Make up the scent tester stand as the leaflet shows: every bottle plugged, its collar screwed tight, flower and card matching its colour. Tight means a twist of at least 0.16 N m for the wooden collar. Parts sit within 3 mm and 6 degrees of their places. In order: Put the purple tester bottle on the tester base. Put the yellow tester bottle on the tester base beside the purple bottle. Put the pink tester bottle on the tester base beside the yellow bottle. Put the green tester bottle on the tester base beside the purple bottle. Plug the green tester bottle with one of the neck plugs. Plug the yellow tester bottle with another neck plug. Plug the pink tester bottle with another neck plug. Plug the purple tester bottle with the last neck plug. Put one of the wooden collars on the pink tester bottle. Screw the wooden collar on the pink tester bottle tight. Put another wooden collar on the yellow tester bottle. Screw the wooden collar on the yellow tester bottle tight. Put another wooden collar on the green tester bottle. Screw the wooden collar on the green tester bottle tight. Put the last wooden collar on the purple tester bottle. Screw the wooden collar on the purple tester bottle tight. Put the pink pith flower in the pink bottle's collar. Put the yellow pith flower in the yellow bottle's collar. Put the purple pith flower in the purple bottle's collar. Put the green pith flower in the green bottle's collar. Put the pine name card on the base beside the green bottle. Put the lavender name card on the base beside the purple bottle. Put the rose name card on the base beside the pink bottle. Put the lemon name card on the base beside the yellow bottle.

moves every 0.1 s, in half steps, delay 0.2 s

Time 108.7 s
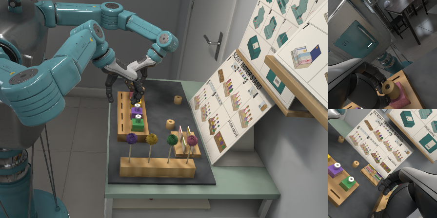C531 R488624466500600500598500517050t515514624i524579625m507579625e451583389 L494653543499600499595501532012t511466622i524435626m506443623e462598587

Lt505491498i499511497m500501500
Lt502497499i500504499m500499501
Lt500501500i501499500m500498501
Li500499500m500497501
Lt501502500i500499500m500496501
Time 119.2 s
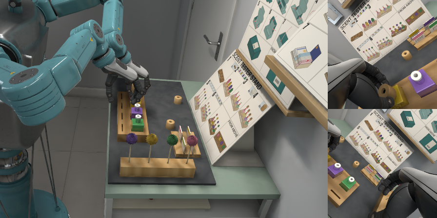C531 R488624466500600500598500517050t515514624i524579625m507579625e451583389 L497651526500600500402500480024t515474624i524436626m506434625e458573584

L501502502499594503500
L501502502498576501500
L501502502498566501500
L501502502500562500500t501487497i498509497m501506498
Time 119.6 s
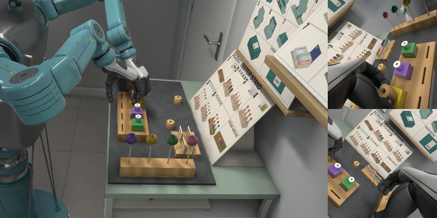C531 R488624466500600500598500517050t515514624i524579625m507579625e451583389 L496651527500600501415500553024t515474624i524436626m506434625e451574601

L502502499500562500500e502540521
L500502500500562500500e508578527
L501502502500562500500e510596524
L500502500500572500500e517608504
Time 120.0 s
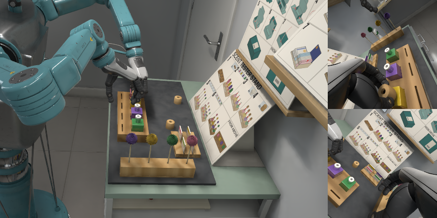C531 R488624466500600500598500517050t515514624i524579625m507579625e451582389 L497651526500600500448500585024t515474624i524436625m507434625e450577605

L500502500503588501500e525604477
L501502502501600502500
L501502502500610500500
L500502500499616498500
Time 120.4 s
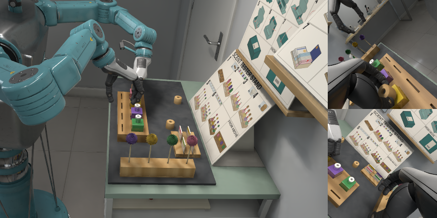C531 R488624466500600500598500517050t515514624i524579625m507579625e451583389 L497651527500600500502500600024t515474624i523436625m507434625e454599606

L500502500502618499500e542492384
L500502500502618499500
L500502500503616497500e528480375
L500500500503610497500
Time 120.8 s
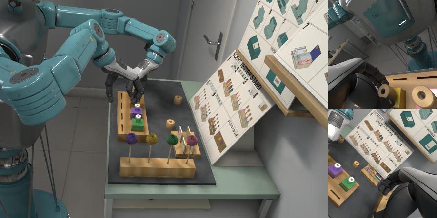C531 R488624466500600500598500517050t515514624i524579625m507579625e451582389 L497651527500600499577501564024t515474624i523436625m507434625e462604586

L500500500504592499500e505478410
L502500499504566499500e501470437
L502500499504534499500
hold
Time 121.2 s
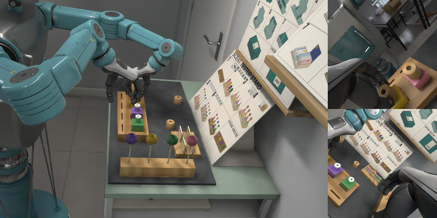C531 R488624466500600500598500517050t515514624i524579625m507579625e451582389 L496651527499600498600501497024t516475624i523436625m507435625e465600564

hold
hold
hold
L500500500501494497500t500492498i500505499m500503499
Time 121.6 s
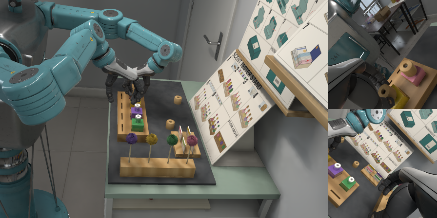C531 R488624466500600500598500517050t515514624i524579625m507579625e451583389 L496651527499600500599501488024t516475624i523436625m507435625e465598560

L500500500499484498500t500499500i500501500m500501500
L500500500500466500500t500501500i500499500m500499500
L501500502500444500500t500501500i499498500m500499500
L501502502500420500500t500502500i499498500m500498500e497500574
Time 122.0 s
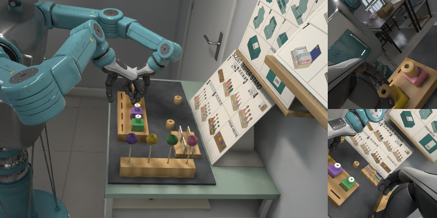C531 R488624466500600500598500517050t515514624i524579625m507579625e451583389 L496651527500600500600500496026t516476624i524436626m507434625e465598562

L501502502500400500500t501502500i500498500m500498500
L500500500498390501500t501504500i500497500m500497500e479496616
L500498500498388501500t500502500
L501498502498388501500t499500500i500497500m500498500e460484611
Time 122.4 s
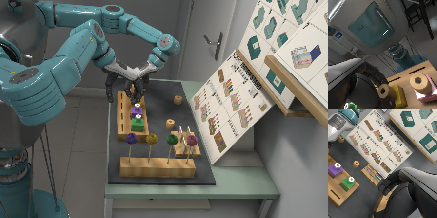C531 R488624466500600500598500517050t515514624i524579625m507579625e451583389 L497652527501600501583499556031t516478624i523433626m507432625e465598576

L500498500497388499500
L500500500497394499500i500498500e454460580
L500500500497400499500t500499500m499499500e460436552
L500500500500414500500
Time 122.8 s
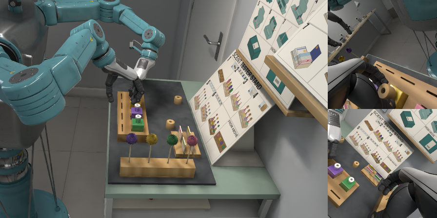C531 R488624466500600500598500517050t515514624i524579625m507579625e451582389 L497651527500600501515499599035t515479624i523429626m507429625e457595599

Re501500502 L498498501500432500500e478422500
L500500500499442498500
L501500502499444498500
L498498501498446501500e489424457
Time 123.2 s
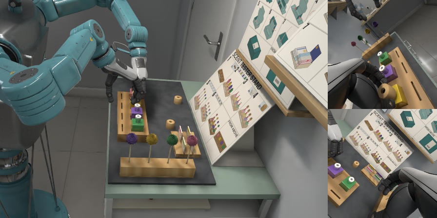C531 R488624466500600500598500517050t515514624i524579625m507579625e451583389 L497651527500600501458499591035t515478624i523428626m506429625e451580605

L498498501499448503500e495458472
L498500501500450500500e503502497
L502502499500450500500e509528512
L504500499499442498500e516542509
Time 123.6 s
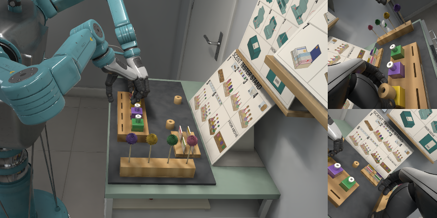C531 R488624466500600500598500517050t515514624i524579625m507579625e451582389 L496651527499600500427499568035t515478624i523428626m506429625e449566598

L502498499500418500500
L500498500500398500500
L501498497499390498500
L501500497501388497500e535500404
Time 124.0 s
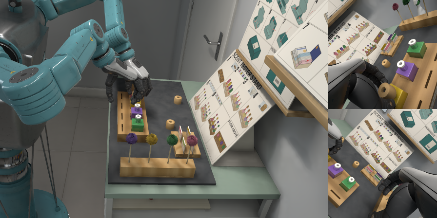C531 R488624466500600500598500517050t515514624i524579625m507579625e451582389 L497651527499600500403499522035t515478624i523428626m506429625e452572598

L500500500502386499500e529500400
L498500501501386502500
L497502499501388502500e519518413
L499502498501388502500e518536422
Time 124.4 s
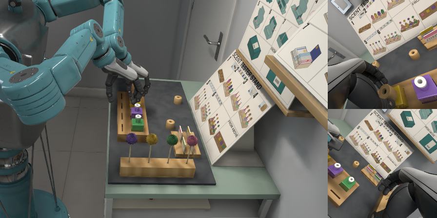C531 R488624466500600500598500517050t515514624i524579625m507579625e451582389 L497651527500600499418500443035t515478624i523428626m506429625e459573580

L499500496502388499500e524574445
L499500498500398500500e522594470
L498502501501428502500
L499502503501456502500
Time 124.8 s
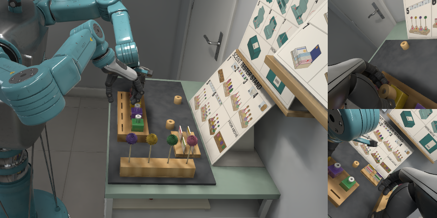C531 R488624466500600500599500517050t515514624i524579625m507579625e451582389 L497651526501600500486500401035t515478624i523428626m506429625e463582565

L499500498502468499500
L500500500500468500500e500504485
L500500500500468500500
L497502499500472500500e495472476
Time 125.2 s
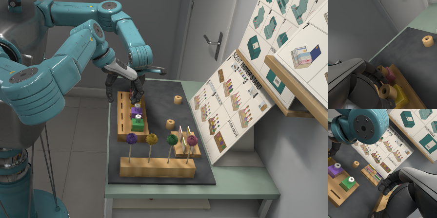C531 R488624466500600500598500517050t515514624i524579625m507579625e451582389 L496651527500600500521500402035t515478624i523428626m506429625e465591561

L497502499500466500500e483432453
L501498502500450500500e473424433
Re500500500 L504496500499446498500e473450431
L504496500499468498500
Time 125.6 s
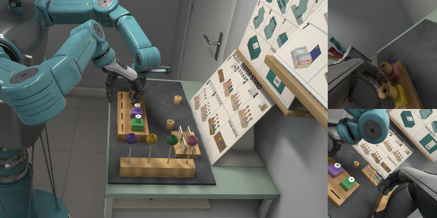C531 R488624466500600500598500517050t515514624i524579625m507579625e451583389 L496652527499600501545501411035t515478624i523428626m506428625e463584555

hold
L498500501498498501500
hold
hold
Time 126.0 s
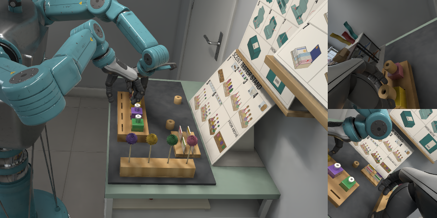C531 R488624466500600500598500517050t515514624i524579625m507579625e451583389 L497651527500600500562500422035t515478624i523428626m506428625e460578546

hold
L501502502501502502500t500498500i500503500m500501500
Lt500494500i500506500m500505500
L500500500500502500500i500506500
L500500500500504500500t499500500i500507500m500505500
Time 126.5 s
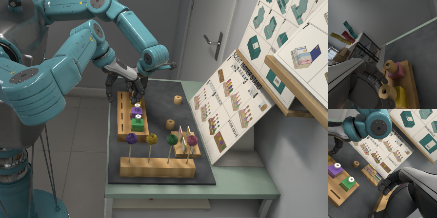C531 R488624466500600500598500517050t515514624i524579625m507579625e451583389 L497651527500600500562500422034t515478624i523429626m506429625e460578546

L500500500500512500500i500502500m500505500
L500500500502522499500m500505500e501498514
L500500500500544500500t500496499i500504499m500501499e508500527
L500502500500566500500t501491498i500507498m500501498e511502545
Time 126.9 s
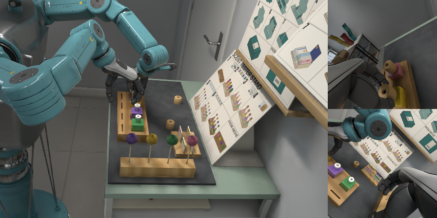C531 R488624466500600500598500517050t515514624i524579625m507579625e451583389 L497651527500600500558500419028t515477625i524434626m506434626e459578546

L500502500500588500500t501487498i499509498m500502499e513504559
Re500500500 L500502500500602500500t501487497m500504499e512512573
L502500499500608500500i498509497e508516581
L502500499500608500500
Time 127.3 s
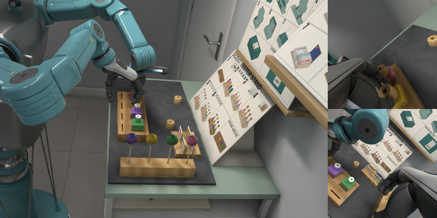C531 R488624466500600500598500517050t515514624i524579625m507579625e451583389 L496651527500600500516500401025t515475624i524435626m506436625e461578555

L502502499498608501500i499510497
L500502500498610501500
L500502500500610500500
L500502500500608500500
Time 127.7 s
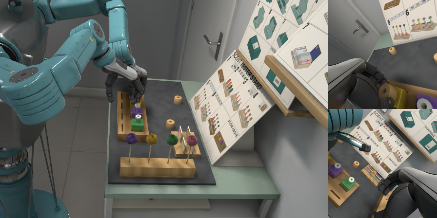C531 R488624466500600500598500517050t515514624i524579625m507579625e451582389 L497651527500600500440500420024t515474624i524435626m506436625e462578572

L500502500499608503500e469498594
L498502501499608503500
L498502501500606500500
L498502501498600501500e467506563
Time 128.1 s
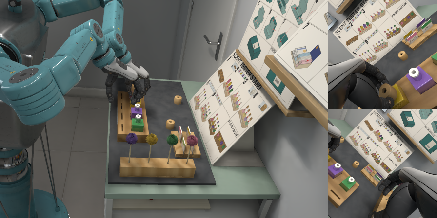C531 R488624466500600500598500517050t515514624i524579625m507579625e451582389 L497651527500600500401500489024t515474624i525435626m506436625e457576591

L498504501499588503500
L498502501499574503500
L501502502501566502500
L501502502501564502500e502540516
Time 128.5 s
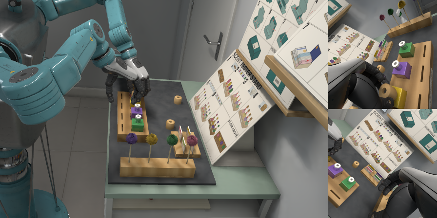C531 R488624466500600500598500517050t515514624i524579625m507579625e451582389 L497651527500600501419500559024t515474624i525435626m506436625e451577604

L502502499501566502500t503488498e509576518
L500502500499570503500e511594513
L498502501498576501500
L498504501500590500500
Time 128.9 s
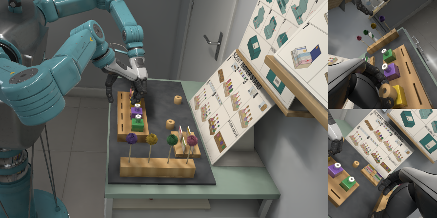C531 R488624466500600500598500517050t515514624i524579625m507579625e451583389 L497651527500600501456499590024t515474624i525435626m506436625e451586608

L500504500502602499500
L500504500501608502500
L500504500501610502500e546514398
L500504500502612499500
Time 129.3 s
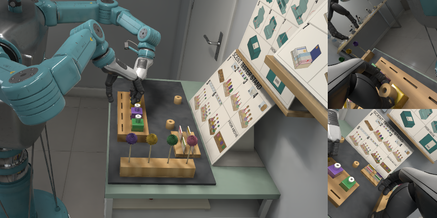C531 R488624466500600500598500517050t515514624i524579625m507579625e451582389 L497651527500600500519500598024t516474625i525435626m506437625e456600602

L501504502502612499500
L499502503502610499500
L498502501504604499500e511486392
L500502500504590499500
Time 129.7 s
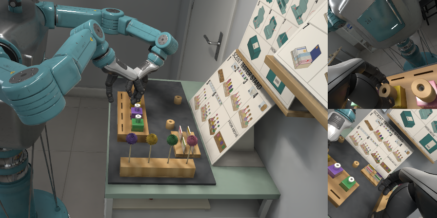C531 R488624466500600500598500517050t515514624i524579625m507579625e451582389 L497652527500600498584501554024t516474625i525435626m506437625e464602579

L501502502504566499500e502476439
L501502502504534499500
hold
hold
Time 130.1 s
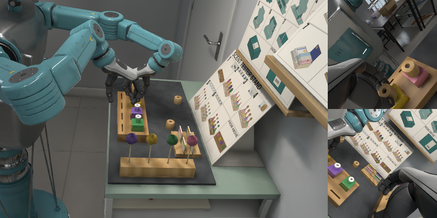C531 R488624466500600500598500517050t515514624i524579625m507579625e451582389 L496652526499600498600501492024t516475625i525435626m506437625e465599561

hold
L503502501502494499500t501492498i498507498m500502499
L503502501502484499500t500498500i500502500m500501500
L501502502502464499500t500501500i500499500m500499500
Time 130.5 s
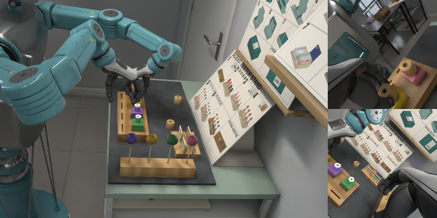C531 R488624466500600500598500517050t515514624i524579625m507579625e451582389 L496652527499600499599501488024t516474625i525435626m506437625e465598560

L501502502502444499500t501501500i500498500m500498500
L501502502500420500500t501502500i500498500m500498500e497496574
L501500502500400500500t501502500i500497500m500497500
L501498502500388500500t501504500i500494500m500494500
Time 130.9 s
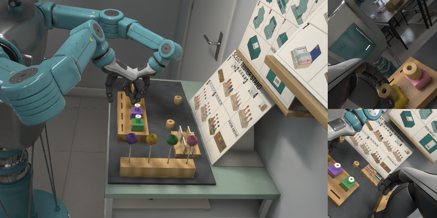C531 R488624466500600500598500517050t515514624i524579625m507579625e451582389 L497652527500600500599500512027t515477625i525434626m506435625e465599565

L501498502499386498500t500501500i500495500m500494500e469494622
L500498500499386498500i499498500m500496500
L500498500498388501500m500499500e454472600
L500498500498394501500
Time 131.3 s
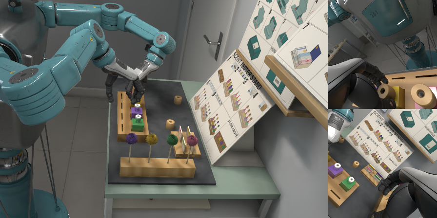C531 R488624466500600500598500517050t515514624i524579625m507579625e451582389 L497652527500600501562499578036t516480625i525428626m506429625e462598588

L500498500497398499500e459436555
L500498500497412499500
L498496501497432499500e480422504
L499498498499442498500
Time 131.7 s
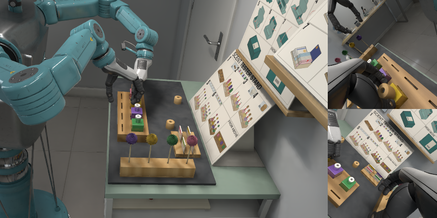C531 R488624466500600500598500517050t515514624i524579625m507579625e451582389 L497652527500600501488499599036t516479625i524428626m506428625e453589605

L499498498499444498500
L498500501500446500500e490426459
L498500501501448502500e495462476
L500500500500450500500e502502499
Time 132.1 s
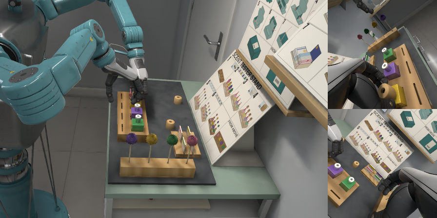C531 R488624466500600500598500517050t515514624i524579625m507579625e451582389 L497652527500600501444500583036t516479625i524428626m506428625e450572601

L502498499499450498500e509530512
L502500499500442500500e515542511
L502500499500418500500
L502500499499398498500
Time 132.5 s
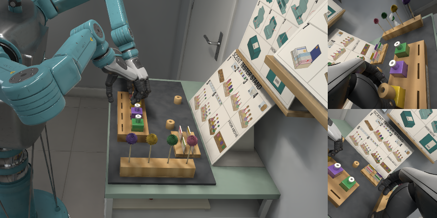C531 R488624466500600500598500517050t515514624i524579625m507579625e451582389 L496652527500600501418499557036t516479625i524428626m506428625e450570600

L502498499499390498500e534496418
L500500500500388500500
L500500500502388499500
L497500499502388499500e526514404
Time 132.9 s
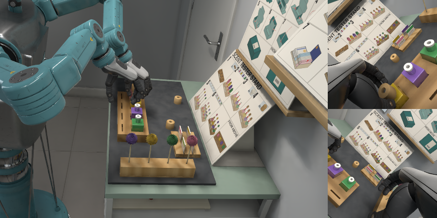C531 R488624466500600500599500517050t515514624i524579625m507579625e451582389 L497652527499600499400499492036t516479625i524428626m506428625e456573590

L497500499502388499500
L499500498501388502500
L499500498501388502500e519560441
L499500498500398500500e519582462
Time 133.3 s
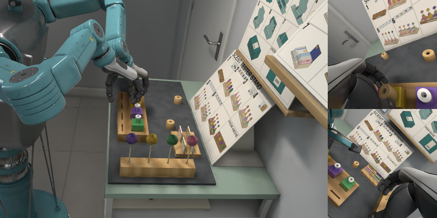C531 R488624466500600500598500517050t515514624i524579625m507579625e451582389 L497652527501600500439500421036t516479625i524428626m506428625e461576571

L497502499500428500500e513572480
L498502501500454500500
L500502500502466499500e500508483
L500502500500468500500
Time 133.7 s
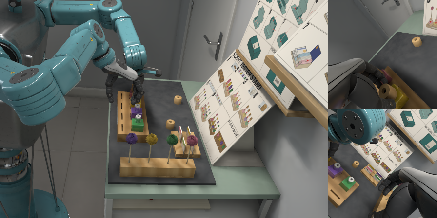C531 R488624466500600500598500517050t515514624i524579625m507579625e451582389 L497652527500600500505500400036t516479625i524428626m506428625e465590563

L502500499500468500500e498494484
L497502499501468502500e492462469
L497500499501460502500e479426446
L500498500500446500500e472428429
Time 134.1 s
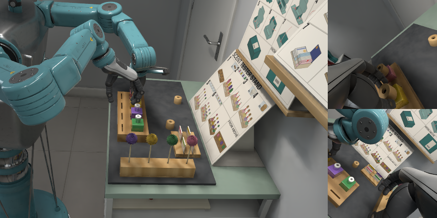C531 R488624466500600500598500517050t515514624i524579625m507579625e451582389 L497652527500600500530500405036t516479625i524428626m506428625e465591559

L504494500499450498500e478456438
L504496500499474498500
hold
hold
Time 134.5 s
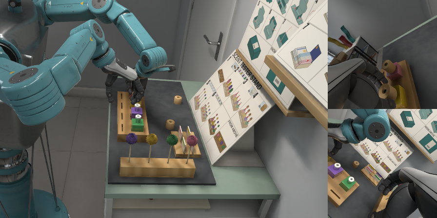C531 R488624466500600500599500517050t515514624i524579625m507579625e451582389 L497652527500600500560501420036t516479625i524428626m506428625e460579547

hold
hold
hold
L498502501
hold
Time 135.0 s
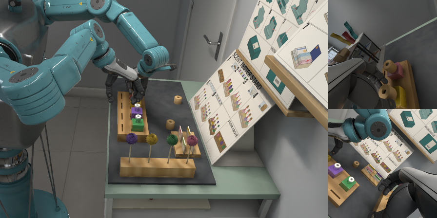C531 R488624466500600500598500517050t515514624i524579625m507579625e451582389 L497652527500600500562500422036t516479625i524428626m506428625e460579546

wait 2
Lt500493499i500507499m500505500
L500500500500502500500
Li500506500m500505500
L499500498500504500500t499501500i501500500m500505500
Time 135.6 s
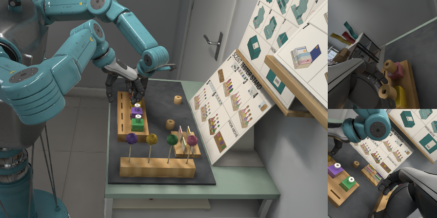C531 R488624466500600500598500517050t515514624i524579625m507579625e451582389 L497652527500600500562500422033t516478625i524430626m506429625e460579546

L500500500500512500500m500505500e501498508
L500500500500522500500t500497499i500503499m500500499e505500517
L498500501500544500500t500491498i499505499m500501499e505496530
L498502501501566502500e507496540
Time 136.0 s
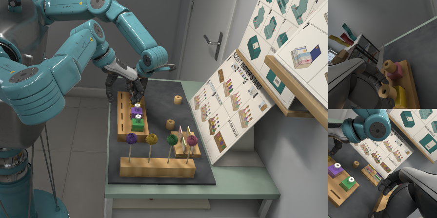C531 R488624466500600500598500517050t515514624i524579625m507579625e451582389 L496652527500600500558500419028t515477625i524433626m506435626e460578547

Re501500502 L500500500501588502500m500502499e510502556
L500500500498602501500t500491498i499505499m500503499e512514573
L500502500498608501500t500490498m500504499e508512581
L502500499499608498500t500489498i499506499e501502577
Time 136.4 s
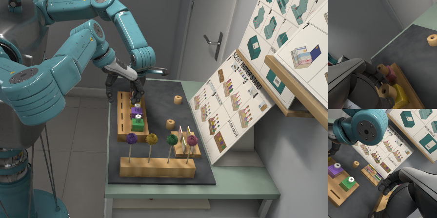C531 R488624466500600500598500517050t515514624i524579625m507579625e451582389 L496652527499600501516501401026t516475624i524435625m506434625e461578555

L502500499499610498500
L500500500498610501500i499507498
L498502501501608502500m500505498
L500502500500608500500e474490592
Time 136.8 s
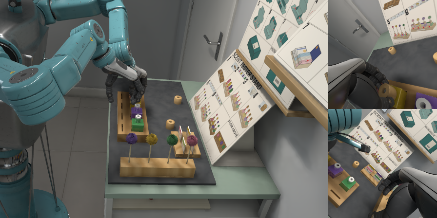C531 R488624466500600500598500517050t515514624i524579625m507579625e451582389 L497652527500600500439500421025t516474624i524434626m506434625e462579572

L500502500498608501500
L498502501499608503500e463500592
L498502501501606502500
L498502501499600503500
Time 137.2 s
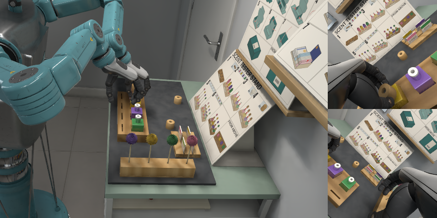C531 R488624466500600500598500517050t515514624i524579625m507579625e451582389 L497652527500600500401500489025t515474624i524435625m506434625e457577591

Re499500498 L498502501499586503500e477500539
L501502502498572501500
L501502502498564501500
L503502501500562500500
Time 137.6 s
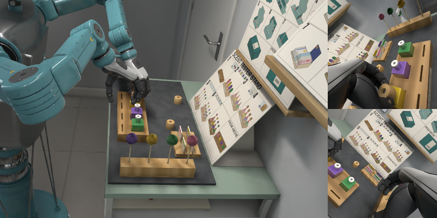C531 R488624466500600500598500517050t515514624i524579625m507579625e451582389 L496652527500600501419499558025t515474624i524435625m506434625e451577604

L502502499500566500500e507568519
L502502499500568500500e514598514
L499502503500572500500
L498502501500584500500
